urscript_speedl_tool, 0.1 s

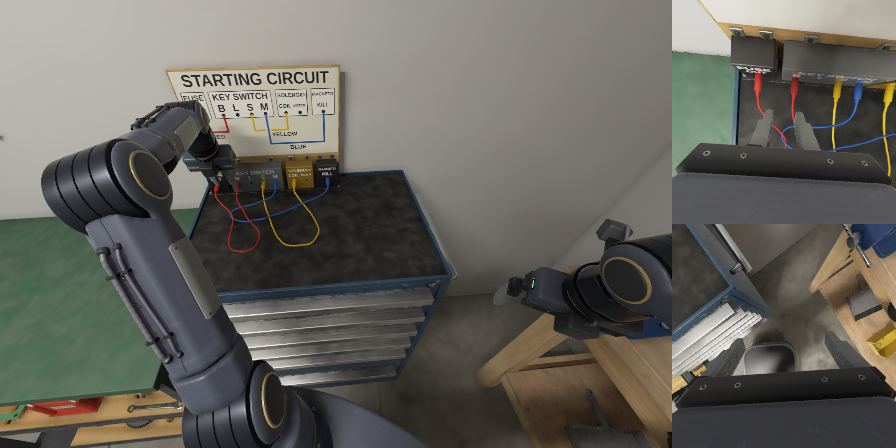R 332 412 208, 15 94 31, 91 0 -42, 110. L -319 453 628, -3 94 34, 100 0 9, 28. Base. Head 25 45. Camera 560, 0 71 71, 100 0 0

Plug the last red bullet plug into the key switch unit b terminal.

speedl(in_tool([0.000, 0.000, 0.000, 0.00, 0.00, 0.00]), a=5) # right
rq_move(0) # right
speedl(in_tool([-0.155, -0.106, -0.125, 0.00, 0.00, 0.00]), a=5) # left
rq_move(189) # left
set_base([0.000, 0.000, 0.00])
set_head([0.00, 0.00])
